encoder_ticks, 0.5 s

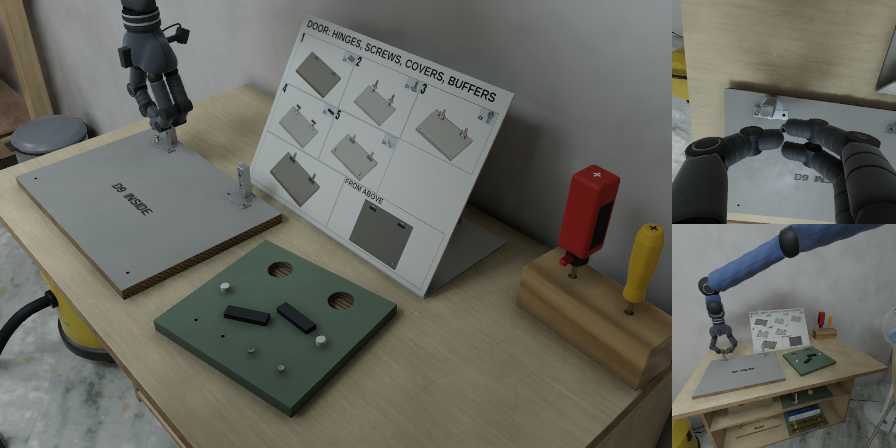R joints 89 3 -118 66 -64 10 -88, 872 85 78, 0 0 -100, -43 -90 0, 0, tips 0 -12 158, 15 10 160, -15 8 159. Torso joints 885. Base. Camera -70 -589 662, 76 28 -59, 33 -94 -1
3066,2078,706,2804,1321,2159,1045,0,0,-12,158,15,10,160,-15,8,159,885,0,0,2048

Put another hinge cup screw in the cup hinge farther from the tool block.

3034,2066,693,2769,1338,2155,1030,0,0,-12,158,15,9,159,-15,8,159,885,0,0,2048
